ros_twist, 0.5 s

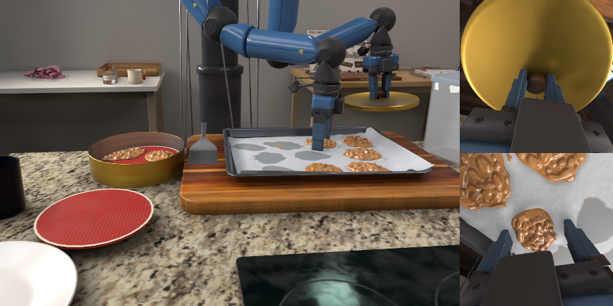R 410 237 46, 0 0 -100, 88 -47 0, 85. L 186 489 115, 3 10 -99, 7 -99 -9, 30. Base. Camera 1324 -80 369, -93 8 -36, 8 100 0

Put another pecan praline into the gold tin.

right_twist: {linear: {x: 0.001, y: 0.000, z: -0.005}, angular: {x: 0.01, y: 0.00, z: -0.01}}
right_gripper: {position: 0.079}
left_twist: {linear: {x: 0.000, y: 0.000, z: 0.000}, angular: {x: 0.00, y: 0.00, z: 0.00}}
left_gripper: {position: 0.000}
cmd_vel: {linear: {x: 0.000, y: 0.000}, angular: {z: 0.000}}
